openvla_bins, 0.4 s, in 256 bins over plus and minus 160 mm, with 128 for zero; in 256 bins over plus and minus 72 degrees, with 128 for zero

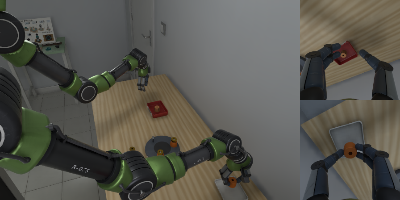R 333 323 828, 2 81 58, -100 4 -1, 26, tips 0 -22 145, 12 20 146, -12 20 146. L -35 -83 1271, 2 81 58, 34 -55 76, 45, tips 0 32 145, 12 -31 146, -12 -31 147. Base. Camera 817, -2 -81 -58

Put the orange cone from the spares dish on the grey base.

92 94 139 129 136 134 21 128 131 127 128 125 128 128 126 128 128 128 128 128 128 128 92 128 128 128 128 128 128 128 128 128 128 128 128
